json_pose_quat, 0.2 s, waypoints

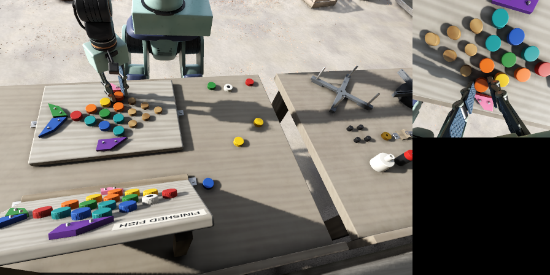R 302 -161 47, 0 0 -100, 55 -84 0, 30. Base. Camera 868 -23 639, -53 18 -83, 14 98 13
{"arm": {"position": [0.302, -0.161, 0.047], "rotation": [0.002, -0.958, -0.287, 0.002], "gripper": 0.030}, "base": [0.000, 0.000, 0.000]}

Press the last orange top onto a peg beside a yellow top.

{"arm": {"position": [0.302, -0.162, 0.037], "rotation": [0.006, -0.958, -0.286, 0.001], "gripper": 0.000}}
